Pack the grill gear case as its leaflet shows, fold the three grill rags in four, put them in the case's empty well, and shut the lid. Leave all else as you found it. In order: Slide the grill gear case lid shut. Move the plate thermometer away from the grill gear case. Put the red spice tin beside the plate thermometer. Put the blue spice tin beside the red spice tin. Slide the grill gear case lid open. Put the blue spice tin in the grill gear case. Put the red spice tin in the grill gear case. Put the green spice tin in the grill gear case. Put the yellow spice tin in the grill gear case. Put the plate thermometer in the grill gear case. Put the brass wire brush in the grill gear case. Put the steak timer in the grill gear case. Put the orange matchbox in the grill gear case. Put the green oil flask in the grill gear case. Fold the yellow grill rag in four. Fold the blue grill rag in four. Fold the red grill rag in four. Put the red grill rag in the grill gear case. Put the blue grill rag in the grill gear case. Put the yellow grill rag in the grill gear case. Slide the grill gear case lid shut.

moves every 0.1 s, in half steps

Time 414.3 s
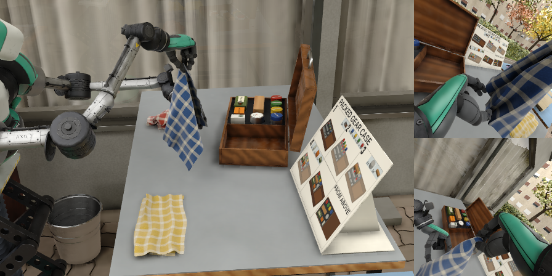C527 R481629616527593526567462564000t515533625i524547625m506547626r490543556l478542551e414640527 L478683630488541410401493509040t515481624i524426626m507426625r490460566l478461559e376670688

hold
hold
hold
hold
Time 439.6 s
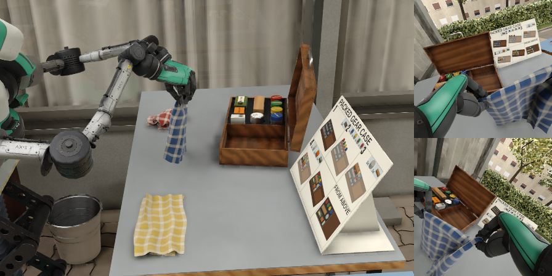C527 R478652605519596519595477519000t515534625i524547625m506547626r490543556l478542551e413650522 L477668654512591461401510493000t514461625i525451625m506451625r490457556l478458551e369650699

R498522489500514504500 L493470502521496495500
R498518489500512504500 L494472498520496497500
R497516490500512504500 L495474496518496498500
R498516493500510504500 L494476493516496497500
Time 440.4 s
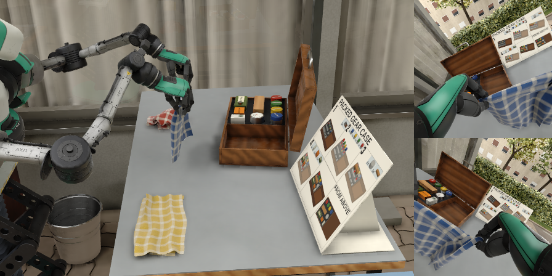C527 R477659602516597518598483505000t516534625i524547625m506547626r490543556l478542551e413653521 L475659654519597483402517491000t514461625i525451625m506451625r490457556l478458551e372646698

R499502497 L499494497503500499500
hold
hold
hold
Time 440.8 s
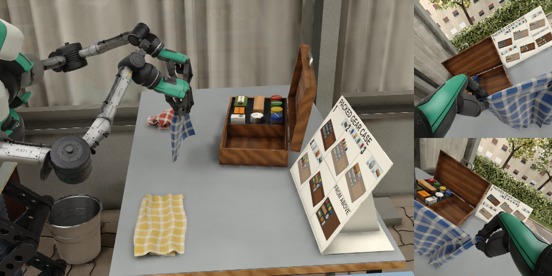C527 R477659602516597518599483504000t516534625i524547625m506547626r490543556l478542551e413653521 L475658654519597484402518491000t514461625i525451625m506451625r490457556l478458551e372646698

hold
hold
hold
hold
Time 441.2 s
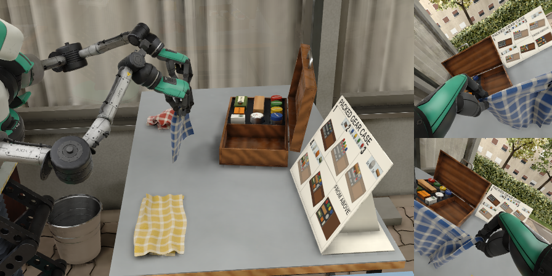C527 R477659602516597518599483504000t516534625i524547625m506547626r490543556l478542551e413653521 L475658654519597484402518491000t514462625i525451625m506451625r490457556l478458551e372646698

hold
hold
hold
hold
hold
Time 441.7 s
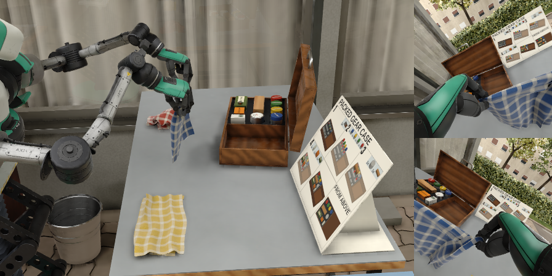C527 R477659602516597518599483504000t516534625i524547625m506547626r490543556l478542551e413653521 L475658654519597484402518491000t514461625i525451625m506451625r490457556l478458551e372646698

L499498502
L498498506
L498498510
L498500510
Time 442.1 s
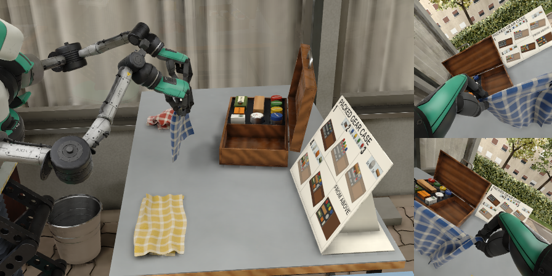C527 R477659602516597518599483504000t516534625i524547625m506547626r490543556l478542551e413653521 L475658655519597484402518491000t514461625i525451625m506451625r490457556l478458551e371646699

L498500510
L498498510
L498498510
L498498512
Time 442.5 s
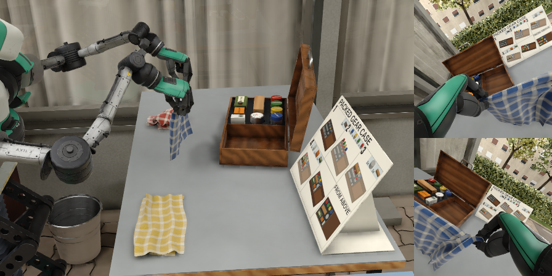C527 R477659602516597518599483504000t516534625i524547625m506547626r490543556l478542551e413653521 L474658656519597484402518491000t514461625i525451625m506451625r490457556l478458551e371646699

R500500500 L499500497
hold
hold
R499498497 L500498500
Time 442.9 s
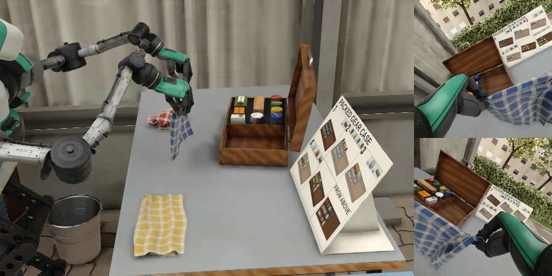C527 R477660602516597518599483504000t516534625i524547625m506547626r490543556l478542551e413653522 L474658656519597484402518491000t514461625i525451625m506451625r490457556l478458551e371646699

hold
hold
hold
hold
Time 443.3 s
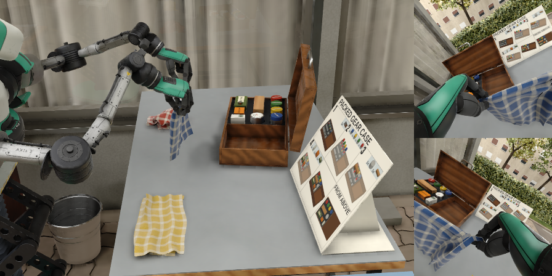C527 R477659602516597518599483504000t516534625i524547625m506547626r490543556l478542551e413653522 L474658656519597484402518491000t514461625i525451625m506451625r490457556l478458551e371646699

hold
hold
hold
R498502499504500501500 L498494499
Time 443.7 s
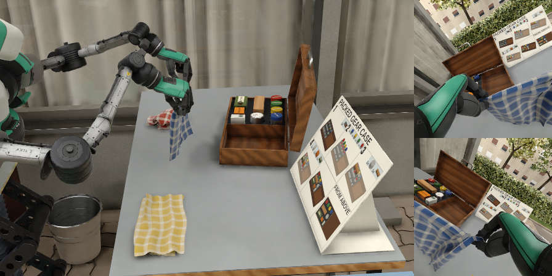C527 R477659602516597518599483504000t516534625i524547625m506547626r490543556l478542551e413653522 L474658656519597484402518491000t514461625i525451625m506451625r490457556l478458551e371646699

R499508497506500500500 L499490497
R499512497511500500500 L498486495503500499500
R499514497513500500500 L498484495
R498514499515500501500 L496482492503500497500
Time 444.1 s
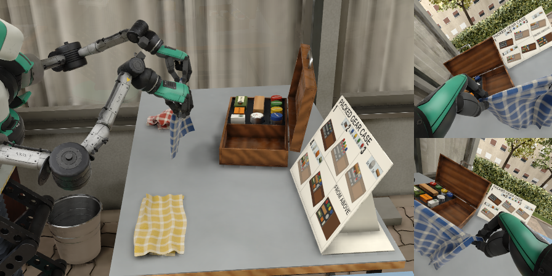C527 R477662602515595526599483502000t516534625i524547625m506547626r490543556l478542551e412656519 L474655655520597486402518491000t514461625i525451625m506451625r490457556l478458551e371645699

R497516501516500502500 L496480492503500497500
R496518505519500501500 L496478492503500497500
R496518505521500501500 L495476492503500497500
R495520507523500502500 L495474490504500495500
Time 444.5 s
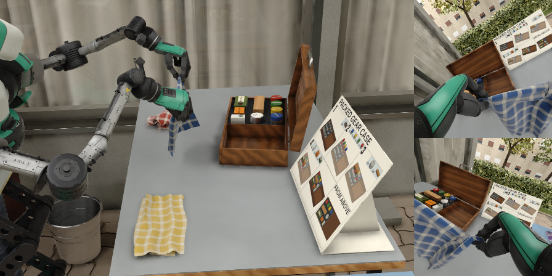C527 R476665603515591538599484500000t516534625i524547625m506547626r490543556l478542551e410662516 L473651653522597488403521491000t514461625i525451625m506451625r490457556l478458551e372644698

R495518509523500502500 L495472490506500496500
R494520511523500502500 L495472490505500498500
R496520511525500501500 L495472490505500498500
R496520511525500501500 L496470488504500495500
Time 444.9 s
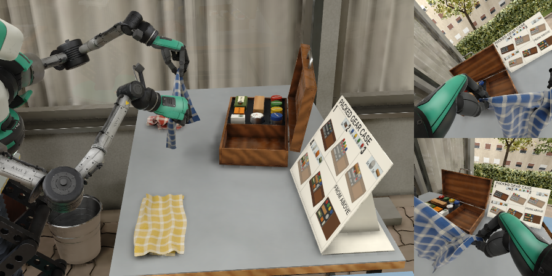C527 R475670606514583553599485497000t516534625i524547625m506547626r490543556l478542551e407670514 L473645652525597492403524492000t514461625i525451625m506451625r490457556l478458551e374643697

R495518513527500501500 L494470487504500495500
R494516517527500501500 L494470487506500496500
R493518519525500501500e483530494 L493470489506500496500
R494514521525500501500 L495472490506498496500
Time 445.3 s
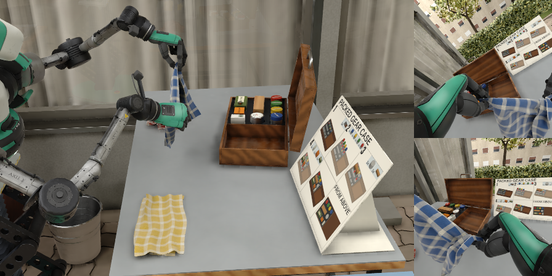C527 R474673610513573568599487495000t516534625i524547625m506547626r490543556l478542551e403677513 L472639649528596495404528493000t514461625i525451625m506451625r490457556l478458551e376641696

R494514521525500503500 L495470490
R494510523525500503500 L495472490503500497500
R495508526525500503500 L495472490504500495500
R494506528523500502500 L495474490506500496500
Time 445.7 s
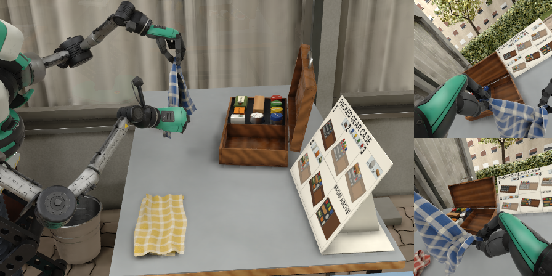C527 R473674616512560579599490493000t516534625i524547625m506547626r490543556l478542551e399682514 L471634647531595498405530493000t514461625i525451625m506451625r490457556l478458551e378640695

R495504526521500501500 L495474490503500497500
R495502524519500501500 L496476492503500497500e503486497
R495502524519500501500 L496478494503500497500
R494500521517502500500 L496480494503500497500
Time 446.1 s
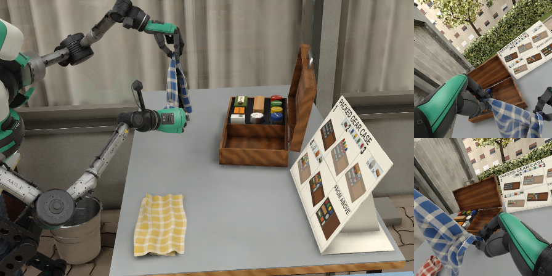C527 R472674622511549587599492492000t516534625i524547625m506547626r490543556l478542551e396686517 L470629646532595501406532494000t514461625i525451625m506451625r490457556l478458551e379637694

R495500519515502501500 L496484492503500497500
R496498516511500500500 L498484495
R498498512508500501500 L500488496
R499498508506500500500 L499492497
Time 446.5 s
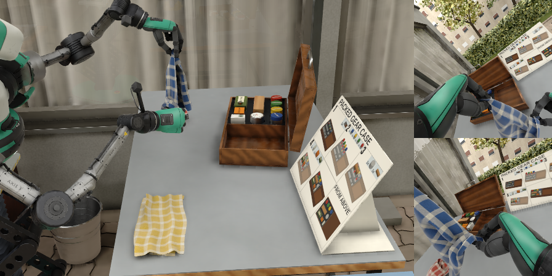C527 R471674625512542590599493491000t516534625i524547625m506547626r490543556l478542551e395689520 L470627645534594502406534494000t514461625i525451625m506451625r490457556l478458551e380636693

R499500504
hold
hold
hold
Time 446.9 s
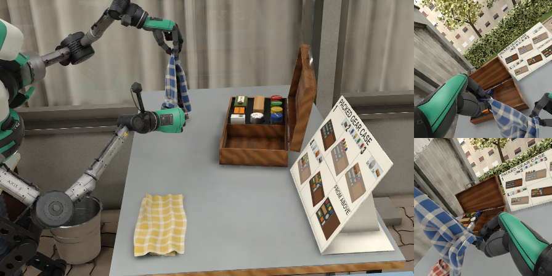C527 R471674625512541590599493491000t516534625i524547625m506547626r490543556l478542551e394689521 L470627645534594502406534494000t514461625i525451625m506451625r490457556l478458551e380636693

Rt500511496i498499499m500499497r500499502l501499501
Rt500500499i500511502m501512500r500496504l501498503
Rt499492500i500519501m500521501r500498508l501497506
Rt499488500i500521501m500520500r500499505l500498506
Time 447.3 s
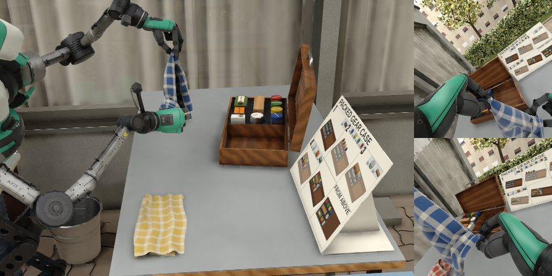C527 R471674625512541590599493491014t515532624i524560626m507561626r490540562l479539556e394689521 L470627645534594502406534494000t514462625i525451625m506452625r490457556l478458551e380636693

Ri499515500r500500503l500499505
Rt500495500i499506499r500500502
Rt500499500i500501499r500500502
Rr500500502
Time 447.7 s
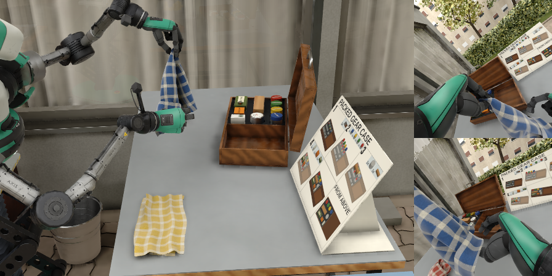C527 R471674625512541590599493491031t515524624i524569625m506570625r490540564l479539559e394689521 L470627645534594502406534494000t514462625i525451625m506452625r490457556l478458551e380636693

Rr500500502
hold
hold
R500500487t500498500i500502500m500502500
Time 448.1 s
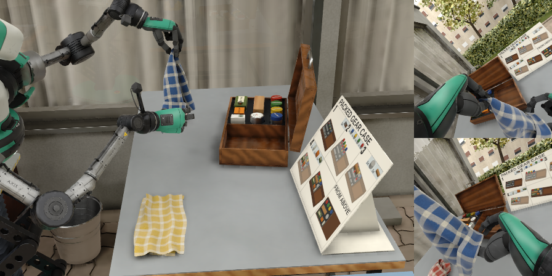C527 R471674625512541590599493491030t515524624i524570625m506570625r490540566l479539559e394689521 L470627645534594502406534494000t514462625i525451625m506452625r490457556l478458551e380636693

R502502477t500496500i500503500m500503500
R503504469t500496500i500504500m500504500
R501502468
R501506468t500496500i500504500m500504500e497498467
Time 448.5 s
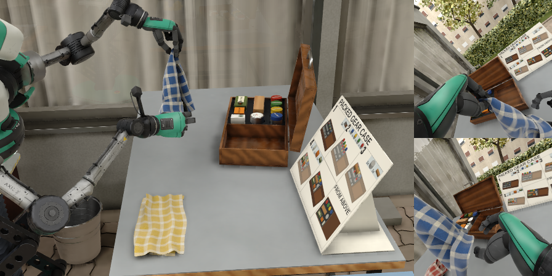C527 R471675619512541590599493490038t515520624i524574625m506574625r490540566l479539559e393690516 L470627645534594502406534494000t514462625i525451625m506452625r490457556l478458551e380636693

R500508470t500497500
R502516467t500496500i500504500m500504500
R503522463i500502500m500502500
R503530463t500497500i500502500m500502500
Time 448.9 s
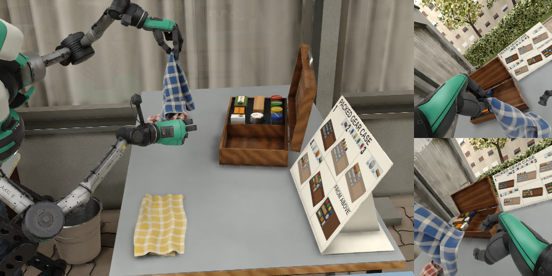C527 R472679612512541590599493491046t515517624i524577625m507578625r490540566l479539559e391690510 L470627645534594502406534494000t514462625i525451625m506452625r490457556l478458551e380636693

R502532465i500502500m500502500
R502528471t500498500
R501520479
R500510489
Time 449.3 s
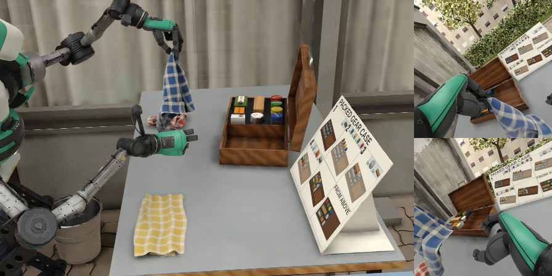C527 R472684606512541590599493491050t515515624i524579625m507579625r490540566l479539559e389691505 L470627645534594502406534494000t514461625i525451625m506452625r490457556l478458551e380636693

hold
hold
hold
hold
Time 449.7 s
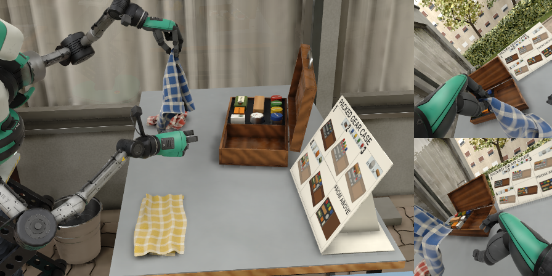C527 R472684606512541590599493491050t515514624i524579625m507579625r490540566l479539559e388691504 L470627645534594502406534494000t514461625i525451625m506452625r490457556l478458551e380636693

hold
hold
hold
hold
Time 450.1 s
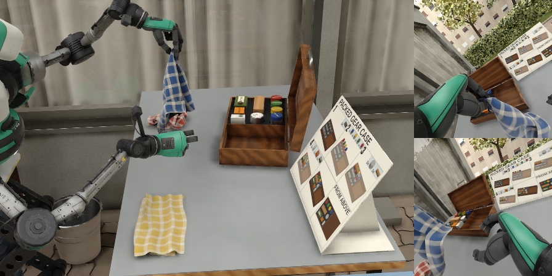C527 R472684606512541590599493491050t515514624i524579625m507579625r490540566l479539559e388691504 L470627645534594502406534494000t514461625i525451625m506452625r490457556l478458551e380636693

hold
hold
hold
hold
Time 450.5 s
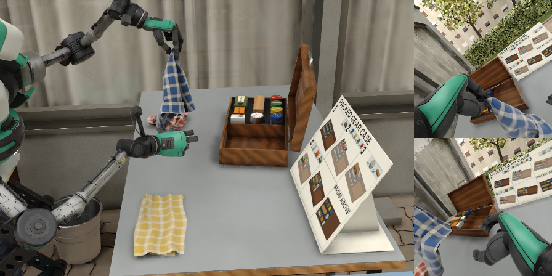C527 R472684606512541590599493491050t515514624i524579625m507579625r490540566l479539559e388691504 L470627645534594502406534494000t514461625i525451625m506452625r490457556l478458551e380636693

hold
hold
hold
hold
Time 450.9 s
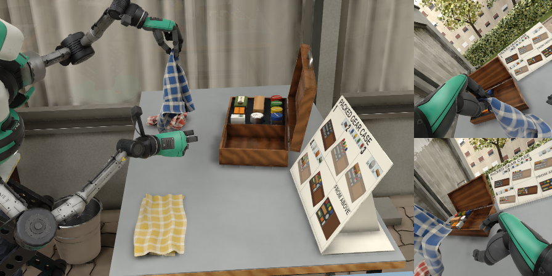C527 R472684606512541590599493491050t515514624i524579625m507579625r490540566l479539559e388691504 L470627645534594502406534494000t514461625i525451625m506452625r490457556l478458551e380636693

hold
hold
hold
hold
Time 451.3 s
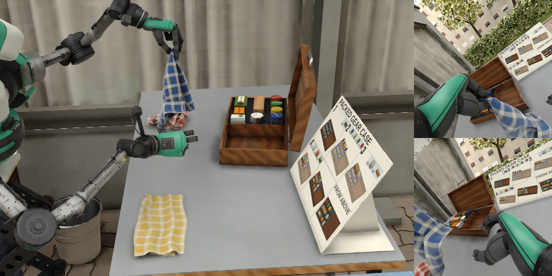C527 R472684606512541590599493491050t515514624i524579625m507579625r490540566l479539559e388691504 L470627645534594502406534494000t514462625i525451625m506452625r490457556l478458551e380636693

hold
hold
hold
hold
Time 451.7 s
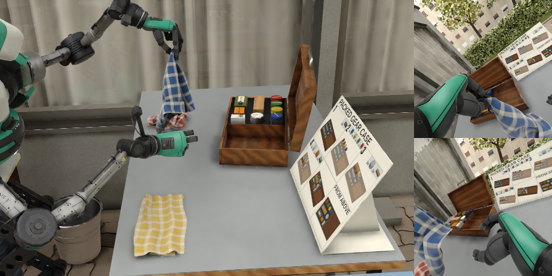C527 R472684606512541590599493491050t515514624i524579625m507579625r490540566l479539559e388691504 L470627645534594502406534494000t514461625i525451625m506452625r490457556l478458551e380636693

hold
hold
hold
hold
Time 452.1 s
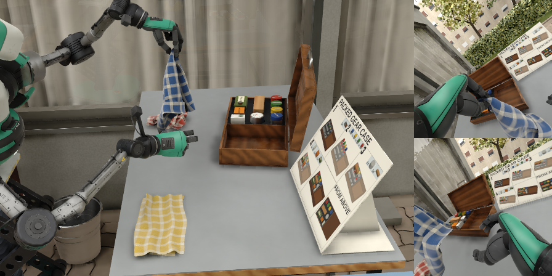C527 R472684606512541590599493491050t515514624i524579625m507579625r490540566l479539559e388691504 L470627645534594502406534494000t514461625i525451625m506452625r490457556l478458551e380636693

hold
hold
hold
hold
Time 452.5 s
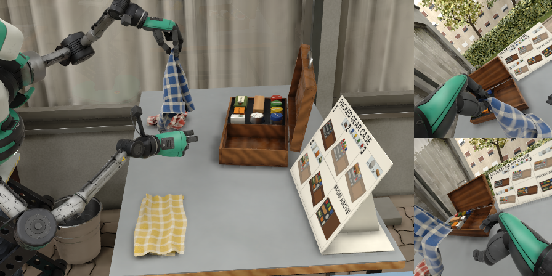C527 R472684606512541590599493491050t515514624i524579625m507579625r490540566l479539559e388691504 L470627645534594502406534494000t514461625i525451625m506452625r490457556l478458551e380636693

hold
hold
hold
hold
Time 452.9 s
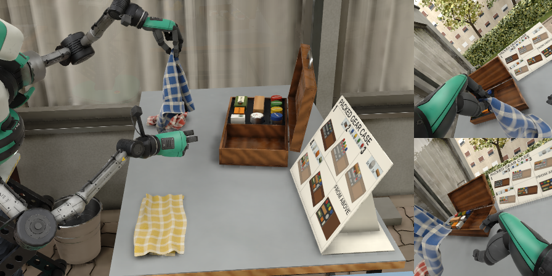C527 R472684606512541590599493491050t515514624i524579625m507579625r490540566l479539559e388691504 L470627645534594502406534494000t514461625i525451625m506452625r490457556l478458551e380636693

hold
hold
hold
hold
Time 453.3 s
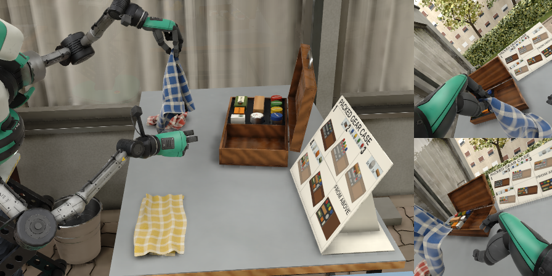C527 R472684606512541590599493491050t515514624i524579625m507579625r490540566l479539559e388691504 L470627645534594502406534494000t514461625i525451625m506452625r490457556l478458551e380636693

hold
hold
R495486509496504499500t500501500i500499500m500499500
R487472517494506500500t500503500i500497500m500497500
R480458527489510500500t501504500i500498500m500499500
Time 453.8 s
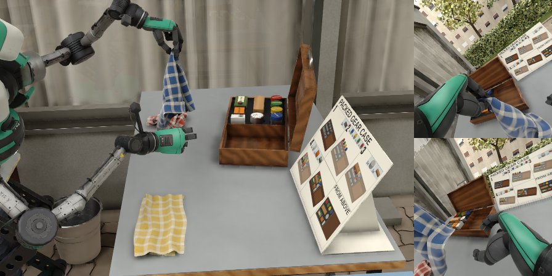C527 R471682608514543589599492489048t515515624i524578625m507578625r490540566l479539559e389692506 L470627645534594502406534494000t514461625i525451625m506452625r490457556l478458551e380636693

R475448533487512500500t501509499i499497500m500497499r500500498l500501498
R474440537485514499500t500499500i499500500m499500500r499500500l500500501e528486546
R474440537483514500500t500503500i500497500m500497500r500500499l501500500e534476547
R473440539483514500500t500500501m500499501r500500501l500500501e545458540
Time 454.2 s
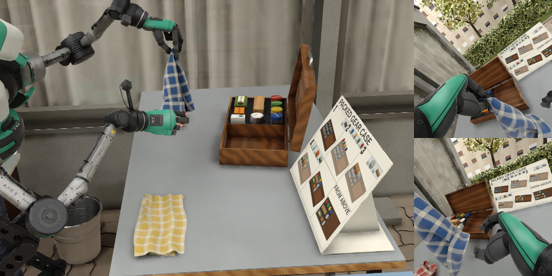C527 R467671614522552583598491480043t515519624i523576625m506577625r490540565l479539559e393689515 L470627645534594502406534494000t514462625i525451625m506452625r490457556l478458551e380636693

R472440541485514501500t500504500i501496500m500496500e551442534
R473442539485516501500i500496500m500495500e549442541
R474444537485514501500t500504499i500498500m500498499
R476452536485512501500t500501500i500499500m500499500
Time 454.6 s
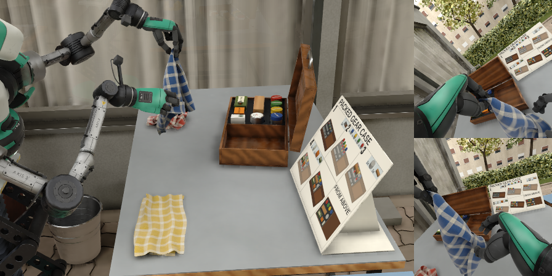C527 R462659622530561574595488471034t515523624i524571625m506572625r490540566l478539559e403679524 L470627645534594502406534494000t514462625i525451625m506452625r490457556l478458551e380636693

R482462536487510500500t500501500m500499500
R494484534492508499500t500505500i500497500m500497500r500500499l501500499
R504506529t500499500i500501500m500500501r500500501l501500500
R510518525t500504500i500497500m500498500r500500499
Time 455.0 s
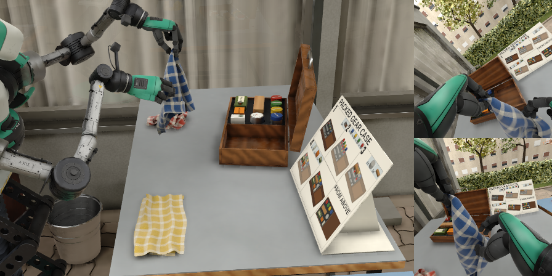C527 R460656629534565568593486467029t515526624i524570625m506570625r490540565l479539559e405674534 L470627645534594502406534494000t514462625i525451625m506452625r490457556l478458551e380636693

R513522524t500498500i500499500m500499500r500500501l500500501
R511520523500500500500
R508516518
R505508510
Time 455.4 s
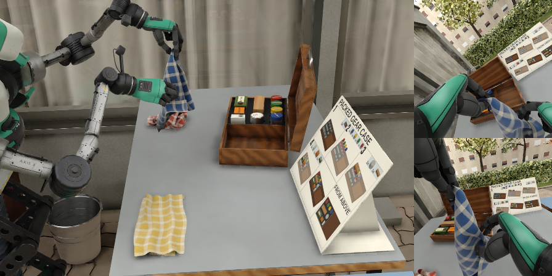C527 R463660633534565568593486467030t515524624i524569625m506570625r490540566l479539560e404674537 L470627645534594502406534494000t514462625i525451625m506452625r490457556l478458551e380636693

hold
R498500499
hold
hold
